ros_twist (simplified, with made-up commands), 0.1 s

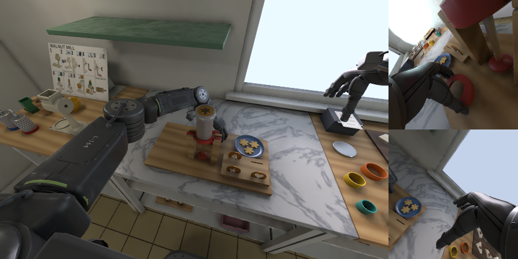R 509 -240 1139, 0 0 -100, 100 0 0, 81, tips 13 -10 103, 18 89 104, 3 90 105, -11 90 102, -24 88 86. L 593 44 848, 0 1 -100, 21 98 1, 68, tips 13 4 105, 20 -76 106, 5 -76 105, -8 -35 48, -18 -34 43. Base. Head 14 46. Camera 133 19 1359, 67 17 -72, 25 -97 0

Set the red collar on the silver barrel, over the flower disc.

right_twist: {linear: {x: 0.000, y: 0.000, z: 0.000}, angular: {x: 0.00, y: 0.00, z: 0.00}}
right_gripper: {position: 0.081}
right_thumb: {thumb_x: 0.000, thumb_y: 0.000, thumb_z: 0.000}
right_index: {index_x: 0.000, index_y: 0.000, index_z: 0.000}
right_middle: {middle_x: 0.000, middle_y: 0.000, middle_z: 0.000}
right_ring: {ring_x: 0.000, ring_y: 0.000, ring_z: 0.000}
right_little: {little_x: 0.000, little_y: 0.000, little_z: 0.000}
left_twist: {linear: {x: -0.007, y: -0.004, z: 0.230}, angular: {x: -0.06, y: -0.04, z: 0.56}}
left_gripper: {position: 0.053}
left_thumb: {thumb_x: 0.000, thumb_y: 0.000, thumb_z: 0.000}
left_index: {index_x: 0.000, index_y: 0.000, index_z: 0.000}
left_middle: {middle_x: 0.000, middle_y: 0.000, middle_z: 0.000}
left_ring: {ring_x: 0.000, ring_y: 0.000, ring_z: 0.000}
left_little: {little_x: 0.000, little_y: 0.000, little_z: 0.000}
cmd_vel: {linear: {x: 0.000, y: 0.000}, angular: {z: 0.00}}
head: {pan: 0.00, tilt: 0.00}
